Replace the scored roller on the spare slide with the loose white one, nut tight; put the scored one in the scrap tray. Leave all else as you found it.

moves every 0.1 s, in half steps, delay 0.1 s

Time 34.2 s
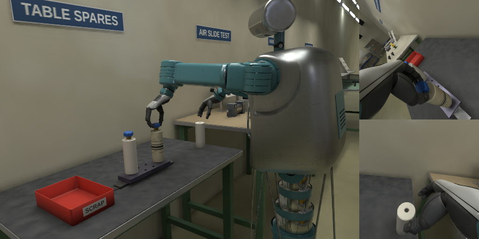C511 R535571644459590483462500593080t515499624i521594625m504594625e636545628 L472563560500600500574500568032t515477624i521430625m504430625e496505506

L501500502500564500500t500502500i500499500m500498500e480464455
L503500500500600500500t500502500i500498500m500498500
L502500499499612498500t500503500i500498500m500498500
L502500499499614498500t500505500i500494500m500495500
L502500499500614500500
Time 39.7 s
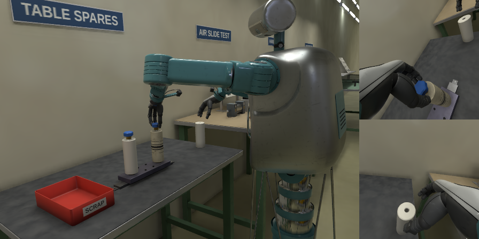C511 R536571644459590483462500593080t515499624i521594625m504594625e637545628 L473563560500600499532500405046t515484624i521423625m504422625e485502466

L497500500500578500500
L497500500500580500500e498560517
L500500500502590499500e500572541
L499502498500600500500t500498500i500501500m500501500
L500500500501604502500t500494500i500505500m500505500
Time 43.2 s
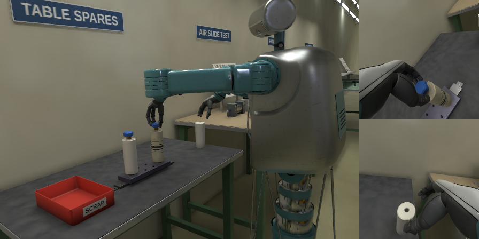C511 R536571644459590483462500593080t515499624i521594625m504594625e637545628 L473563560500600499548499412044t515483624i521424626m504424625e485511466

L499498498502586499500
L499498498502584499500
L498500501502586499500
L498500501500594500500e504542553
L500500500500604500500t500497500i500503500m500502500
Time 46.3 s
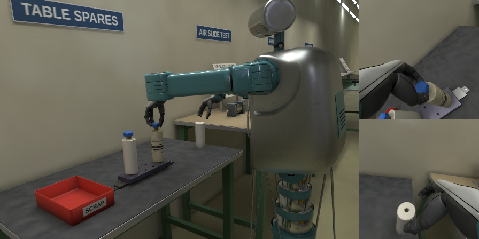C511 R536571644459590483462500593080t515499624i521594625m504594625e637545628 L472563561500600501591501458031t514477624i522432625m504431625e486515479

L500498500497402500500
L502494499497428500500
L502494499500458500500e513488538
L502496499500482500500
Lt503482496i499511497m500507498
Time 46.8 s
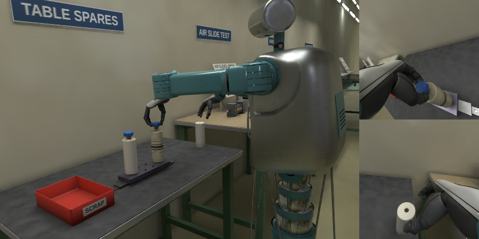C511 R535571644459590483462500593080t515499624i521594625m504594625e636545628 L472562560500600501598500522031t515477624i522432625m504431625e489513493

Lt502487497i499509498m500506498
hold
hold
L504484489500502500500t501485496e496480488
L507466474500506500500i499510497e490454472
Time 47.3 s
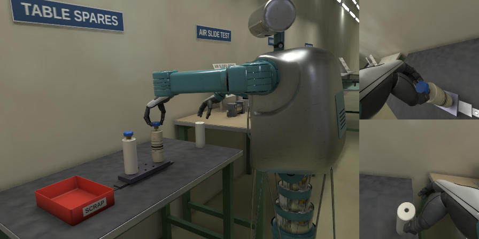C511 R535571644459590483462500593080t515499624i521594625m504594625e637545628 L472562560500600500598500522031t516477624i521431626m504431625e489512492

L514470440500512500500t501484496i499511497e483448440
L521492407499518498500t501482496i499512497m501507498e477472403
L524508389499522498500t501480495i499512497m501508498e480492385
L526514388499522498500t502476493i499515496m501509497
L524532399500524500500t502474492i499516495m500510497
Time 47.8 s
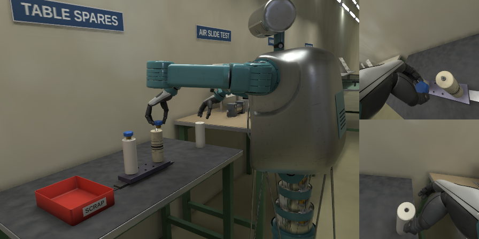C511 R535571644459590483462500593080t515499624i521594625m504594625e637545628 L477558540499600501600500508030t516477624i521432625m504431625e485505468

L522558411499528498500t502473492
L513584439499528498500t502474492
L508602468499524498500t501475493
L504612489499522498500t501477493i500515495
L500614497500522500500t501478494i500514496m501509497
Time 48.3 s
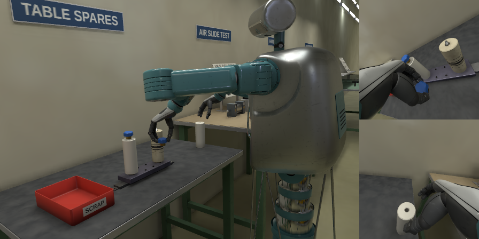C511 R536571644459590483462500593080t515499624i521594625m504594625e637545628 L482578523500600500599500485030t516477624i521432625m503431625e486516450

L499614498500522500500t501479494i500512496m501508497
L499612498500520500500t501480494e507544502
L498596501501518502500t501480495i499511497e505536506
L498574501501514502500t501479494i499512496e505530506
L500552500t501476493i499514496m501509497e504522505
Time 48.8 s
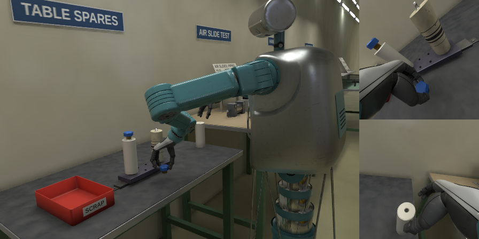C511 R536571644459590483462500593080t515499624i521594625m504594625e637545628 L481606523500600500594500467030t516477624i522432625m503431625e488527450

L500532500t501479495i499512497m501508498
L498516501t500491498i499505499m500503499
Lt500501500i500499500m499500500
Lt500501500i500499500m500499500
Lt500501500i500498500m500498500
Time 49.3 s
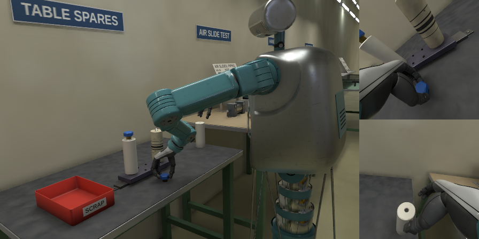C511 R536571644459590483462500593080t515499624i521594625m504594625e637545628 L481611523500600500594500465033t515479624i522431625m503431625e488529451

L500502500t500502500i500498500m500497500
Lt500504500i500495500m500495500
Lt500509500i500490500m500491500
Lt500507500m501492500
Lt500504500
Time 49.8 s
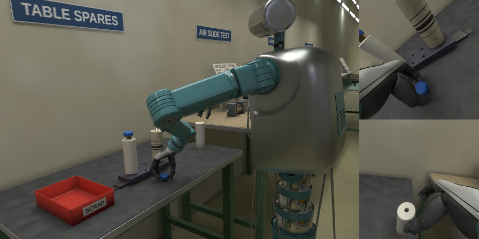C511 R536571644459590483462500593080t515499624i521594625m504594625e637545628 L481612523500600500594500466047t515485624i522424625m503423625e488530451

hold
R497506500t500505500i500495500m500496500 L500490500t500502500i500497500m500498500
R490524497t500506500i500494500m500495500 L500462500m500498500
R485542494m500495500 L500432500503498500500t500502500i499497500m500497500
R481552492t500506501i500496501m500498500 L498406501509494498500t500507500i499493500m500492500e498456471
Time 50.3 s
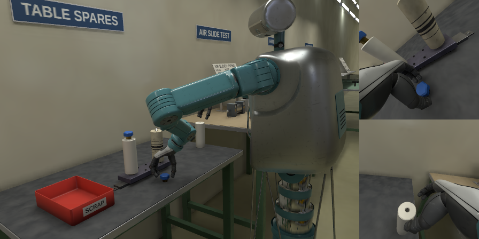C511 R534574644459590483462500593071t515504624i521590625m504590625e635547627 L481607523500600500594500466055t515488624i522418625m504418625e488526449

R480552491t500501500i500499500 L498392504512492496500t500512500i500488500m500488500e499450470
R482546494t500506500i500494500m500494500 L497386505515490496500e502452468
R486536496t500510500i500490500m500489500 L497386505516488498500e505458471
R492520496t500511500i500488500m500488500 L497386510518486496500i500498500e504460476
Rt500511500i500489500m500488500 L493392521519484495500e501464492
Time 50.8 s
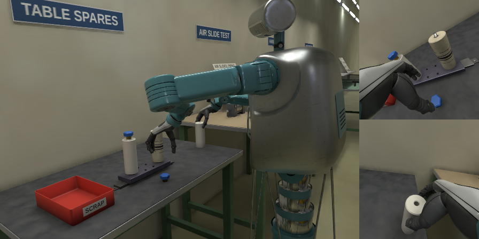C511 R530586642459590483462500592054t515512625i521581626m504582626e632552624 L481578525501599513597502474079t515500624i521406625m504406625e489514441

Rt500512499i500494499m500498499 L485406542522482495500e494470515
Rt502530493i500483496m500494497 L479428567523482494500
Rt504546484i499473492m500488495 L473464588523482494500
Ri499472492 L470496598522482495500t500496500i500504500m500504500
Rt504546482i499467490m501482495 L474522592519486498500t500495500i500505500m500505500
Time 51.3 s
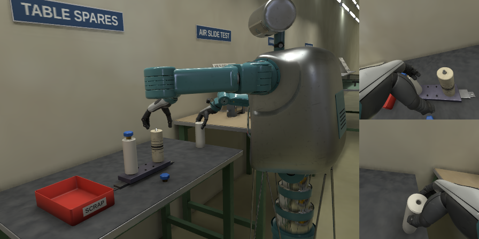C511 R530586642459590483462500593047t516517624i521578625m504579625e632552624 L476559542502594533600501491080t515501624i521406625m504406625e486511453

L483538578514490499500t500495500i500505500m500505500
Rt504544483i499468490 L491554556t500493501i500504501m500502500e497526551
Rt503542485i498470492m500483496 L497564538t500499500i500501500e500526538
Rt503539487i498472493m500485497 L500562526503500500500t500495500i500506500m500506500e502528529
Rt502536489i499475494m500486497 L502548519t500491500i500510500m500511500
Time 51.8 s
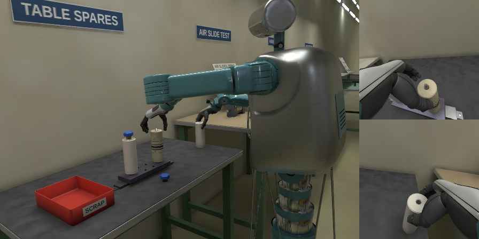C511 R530586642459590483462500593047t516516624i521578625m504578625e632552624 L472571558502591541600500497067t515494625i521412626m504411625e485518466

Rt502533490i499477494m501487497 L500526510t500490500i500511500m500512500
Rt501531492i499478495m501488497 Lt500490500i500511500m500511500
Rt501530493i499479496m501489498 Lt500495500i500502500m500501500
Lt501482497i499512498m500506498
Rt502531492 Lt502464490i499523494m500512496
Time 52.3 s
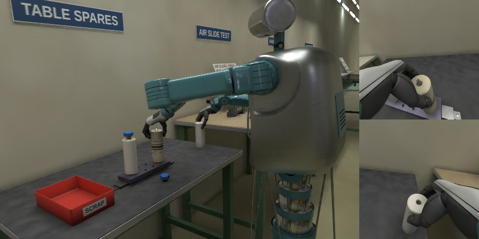C511 R530586642459590483462500593047t516515624i521577625m504578625e632552624 L472576560501591542600500497050t516486625i521422626m504421626e485520468

Rt502532491 Lt504455484i499531491m500517495
Rt502536490i499477494m500488497 Li499530491
Rt503538489i499475494m500487497 L499480498t504454482i499533489m501520494
Rt503539488i498475493m500486496 L499450498t504455483i499532490m501520495
L500414500500498500500t503458485i499530491m501518495
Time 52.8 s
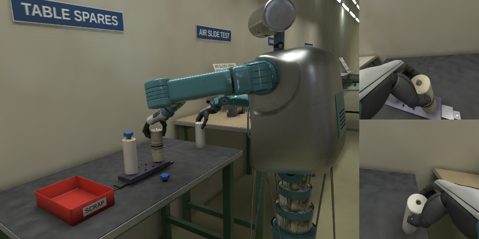C511 R530586642459590483462500593047t516515624i522577626m504578625e632552624 L472572560502591541600500497046t516484625i522423625m504422625e485519467

Rt503538488 L502390499t502462488i498526493m501516496e497446500
Rm501487497 L502382499t502467491i498523495m501514497e499440498
L500380497t501472493i499520496m501513497e501442494
Rt503537489i500476494m501488497 L502382499t501475494i499518496m501512497e503446500
L500384500t501477495i499517497m501511498e504450502
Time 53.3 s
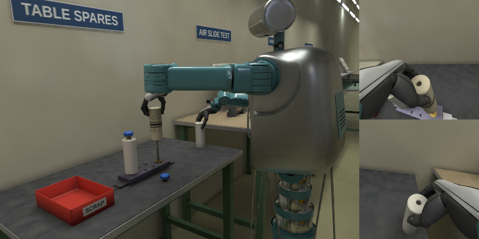C511 R530586642459590483462500593047t516515624i521577625m504578625e632552624 L472543559501591541600500498047t515485625i521423626m504422626e485505467

R499480498t502535490i500477494 L488398484500496500500e505454491
R498450494500498500500 L472414461500490500500t502472493i499518496m501512497e506460472
R481424477501492502500t502534491i499478495m501488497 L452444436500484500500t503467491i499521495m500513496
R465418453500484500500t503533491i498479495 L440474418500478500500t503464490i499523494m500514496
R452426433500476500500m500488497e446488502 L432496411500476500500t503462489i499525494m501515496
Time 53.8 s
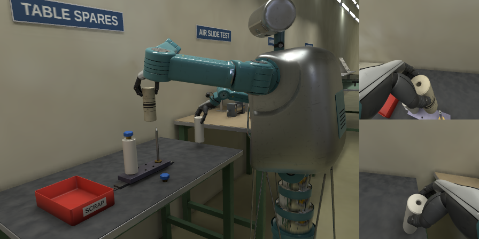C511 R526574637460590481457500590047t514515624i522577625m504578625e628548626 L463525548497591541600500508047t515485624i521424625m503423626e486498458

R446434425500474500500 L432500411500474500500
R443440422500474500500 L433498410500474500500t503463489i499524494
R443440422500474500500 L433496410498474501500t503465490i499522494m500514496e512504444
R443442422500472500500 L432500411498474501500t503466491i499521494m500513496e513504452
R443442422500472500500 L433506413500474500500t503468492i499520495e514508453
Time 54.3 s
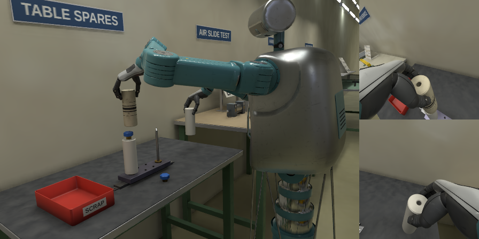C511 R512558616466590472436500577047t514515624i520577625m503578625e610544625 L445525524487591539595500531047t515485624i521424625m503423626e489500443

R443440422500474500500 L436518413500474500500t503469493m501512497e514514456
R444438420498474501500 L437528415500474500500i500519496e513518462
R444442420498472501500 L441544419498474501500t502470493e511520468
R443440422501472502500 L444556427498474501500m501511497e510518474
R443442422501474502500 L448566431500474500500i499518496
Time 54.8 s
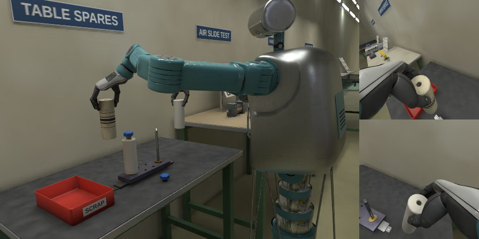C511 R497543595474590465419500559047t514515624i520577625m503578625e591535618 L428535502479591535585500553047t515486625i522424625m504423626e492505434

R443442422498474501500 L451570435501474502500t503468492i499519496m501512497
R441450419498474501500 L452574433501474502500
R438460416500474500500e436460441 L452574436500476500500
R437478415501472502500 L452572436500476500500
R438494412500472503500e445462437 L453570438498476501500
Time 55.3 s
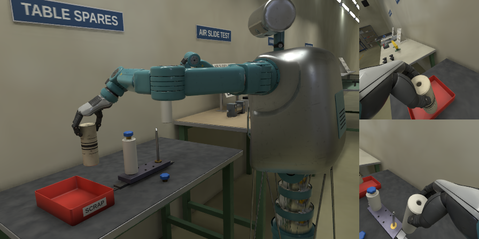C511 R481532573484590459407501537047t514515624i520577625m503578625e574523604 L415555485471591530571499571047t515485625i522424626m504423626e493510431

R446502425498478501500e460458450 L462560446498480501500
R461504444500484500500e475462461 L470544460498484501500
R479502471501492502500e485478478 L484522477501490502500
R493500491e497492492 L494506492
Re501500502
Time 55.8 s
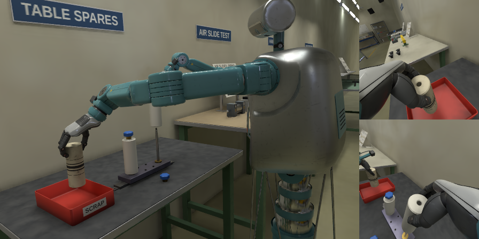C511 R472534560489590458403500525047t514515624i520577625m503578625e567516595 L407565475467591526562500579047t515485625i522424626m504423626e492514433

hold
L503498500
R500498500 L503504500t503469493
R502504499502500499500 L503524500
R499510498e500492500 L500548500
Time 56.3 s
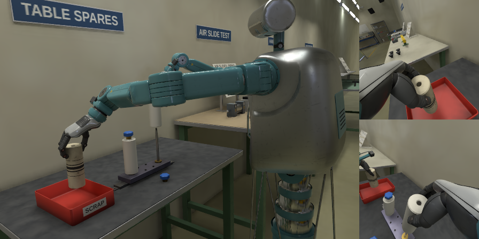C511 R472534560489590458403500525047t514515624i520577625m503578625e567516595 L408568475467591526562500579047t515485625i522424626m504423626e492514433

R499514498502500499500e502494503 L498568501
R500512500e501494504 L498572501
R501512502e502498506 L500556503
R501510502t504533491m501488497e502496506 L500536500t503468492
R503512500e502498506 L500522500
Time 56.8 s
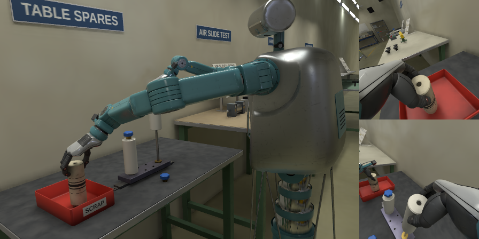C511 R472538560490590459403501525047t515515624i520577625m503578625e567515596 L407584476467591526562500579047t515485625i522424626m504423626e491519437

R502510499e501496504 L500516500t502479496i499513498m500508498
Lt500495500i500503500m500502500
L503506498499498498500t499501500i500499500m500499500
Lt499501500i500499500m500499500
Lt499501500i500498500m500498500
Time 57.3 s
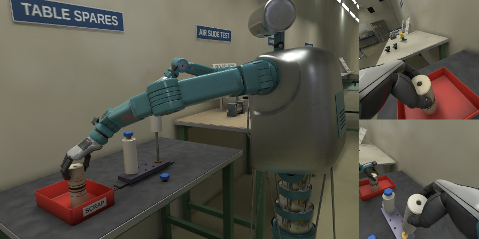C511 R472540560490590459403501525047t515515624i520577625m503578625e568515597 L407585476467591525561500579051t516488625i522422626m504421626e491520438

Lt500502500i500498500m500497500
Lt500506500i499494500m500494500
Lt500511499i499488499m500489499
Lt500508499i499489499
Lt500504500i500494500m500494500
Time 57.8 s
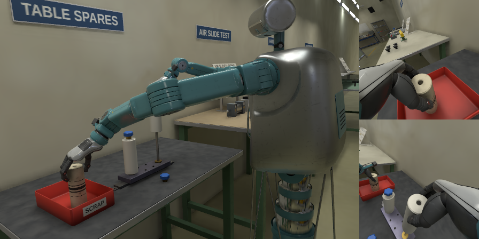C511 R472540560490590459403501525047t515515624i520577625m503578625e568515597 L407586476468591525561500579071t515497624i521411625m504411625e491520438

L500498500
R500516500e504500505 L506480495
R500540500e505502509 L517452489t500498500m500501500
R503560500e507506512 L535436490500506500500t500495500i500504500m500505500
R503570500e506508511 L552434497496514498500
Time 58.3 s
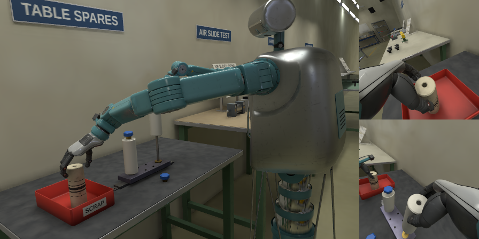C511 R472547560490591459403501525047t515515624i520577625m503578625e569516598 L411578474468591526562500578070t516496624i521410626m504411626e493517432

R501578502e503510508 L562454517490524497500t500495500m500505500
R501580502 L567482536489532496500t500496500i500504500m500504500
R501578502 L570500546488536497500t499500500i500499500m500501500
R500574500 L571502548488538497500t500489499i500507499m500504499
R500562500 L571502548488538494500t500499500i500502500m500501500
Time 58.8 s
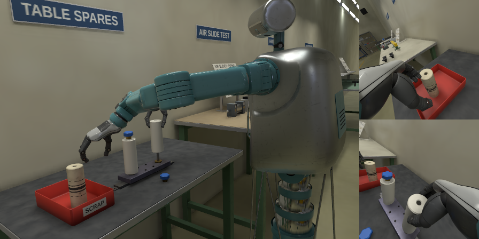C511 R472568560490590459403501525047t515515624i520577625m504578625e570523598 L429572483476594524581506558060t515490624i521415626m504416625e498515424

R500546500 L571504548488538494500t500491500i500506500m500504500
R501530502 L571504548488538497500t500504500i500499500m500499500
R500522500t502531493i500480496m501489498 L571502548488536497500e498492501
R500512500t501514498i500491499m501495499 L571502548489536496500
R501506502t499500500i500501500m500501500 L570502549488536494500
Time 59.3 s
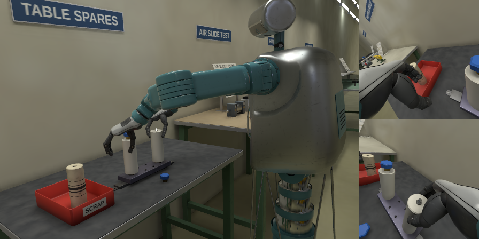C511 R472576560489590458403500525048t515515624i521577625m504578625e570527597 L448573496487597519596508527057t515489624i521417625m504417625e498514423

Rt500499500 L570508549486538496500
Rt500499500i499502500m500502500 L570510549486538496500
Rt500499500i499502500m500502500 L568520551489536496500
Rt500497500i500504500m500504500 L567532552489536496500
Rt499491499i500510500m500509500 L562550553488536497500e476512544
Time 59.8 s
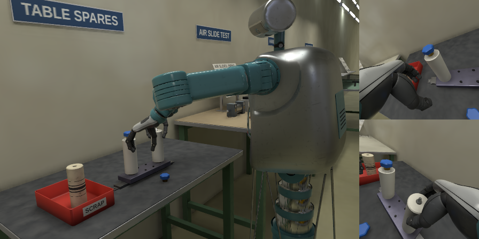C511 R472577560490590459403501525054t516512625i520581625m504581625e570527597 L466577509495599511600506492058t515490624i521417625m504417625e494516429

Rt500489500i501511500m500511500 L561566554488536497500
Rt500493500i501507500m500507500 L552576553489532496500
L546584548489528496500
Rt500501500 L535576538493524498500
L525560529496518498500
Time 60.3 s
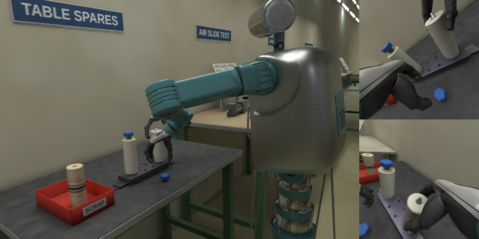C511 R472577560490590459403501525073t515502624i521590626m504590625e570527597 L480597521499600501594501465058t515490624i521417625m504417625e489523444

L514536517499510498500
L505514506
hold
L499500498500500500500
hold
R501492502 L500506500t500495500i500504500m500504500
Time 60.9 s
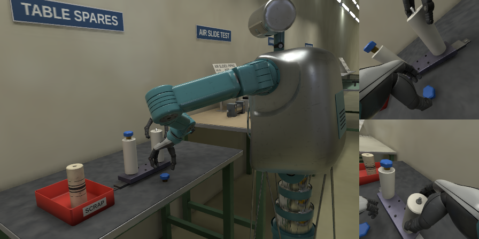C511 R472577560490590459403501525072t515503624i521590626m504590625e570527597 L481602523500600500592500460058t515490624i521417625m504417625e489526447

R504470512 L500524500500504500500t500494500i500505500m500505500e499504506
R509446524 L502542499500508500500t500491500i500509500m500508500
R520430535 L500546497500508500500t500488500i500512500m500511500
R539428536 L502540499500508500500t500489500i500511500m500512500
R568444528 L500522500t500495499i500504499m500502499
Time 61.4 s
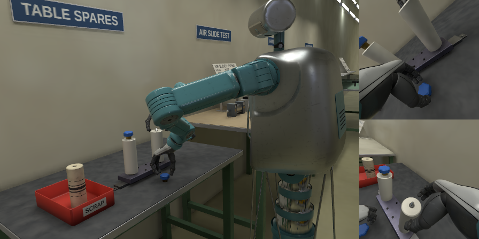C511 R475565566489590459403500525072t515503624i521590626m504590625e574520606 L481610523500600500590500456036t515479624i521428625m504427625e489529448

R590462520 Lt501481495i499511497m500504498
R599474516 Lt503465486i499521492m500509496
R601478514 Lt505458482i499527490m500513496
R602478513
R602478513 L500490500500498500500t504463484m501515495
